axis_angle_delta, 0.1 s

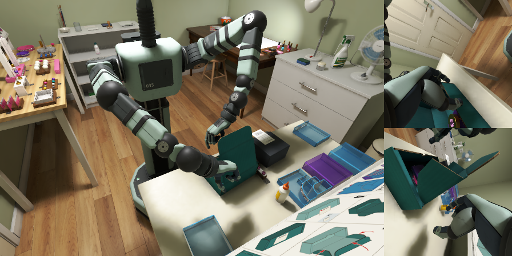R 637 79 110, 37 24 -90, -24 96 15, 30, tips 12 10 104, 13 69 105, 6 36 62, -8 34 55. L 435 136 88, 23 -3 -97, 1 100 -3, 30, tips 13 -10 104, 13 -69 105, 5 -37 62, -8 -34 55. Base. Camera 946 -196 670, -71 31 -63, 41 91 0

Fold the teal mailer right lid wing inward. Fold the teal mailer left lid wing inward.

right position: -1.4 -3.6 3.6; rotation: 0.16 -0.76 0.63 7.1; gripper: 3.1; thumb: 0.0 -0.1 0.0; index: 0.0 0.1 0.0; middle: 0.0 0.0 0.0; ring: 0.0 0.0 0.0
left position: 1.0 4.7 2.1; rotation: -0.20 -0.94 -0.28 9.0; gripper: 3.2; thumb: 0.0 0.1 0.0; index: 0.0 -0.1 0.0; middle: 0.0 0.0 0.0; ring: 0.0 0.0 -0.1
base: 0.0 0.0 0.0
